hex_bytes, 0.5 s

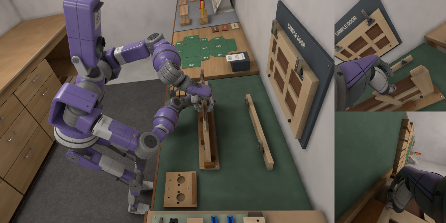R 43 868 973, 89 46 2, -9 13 99, 3, tips 18 33 107, 18 58 107, 7 44 68, -10 41 60. L 34 644 694, 4 100 0, -100 4 2, 22, tips 15 -28 124, 24 -65 125, 7 -65 125, -10 -40 66. Base. Camera 908, -13 67 73, 98 19 0

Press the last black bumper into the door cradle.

7EE800819800800800FFF800800800800800800800800800800800800800800800800800800C66800800800800800800800800800800800800800800800
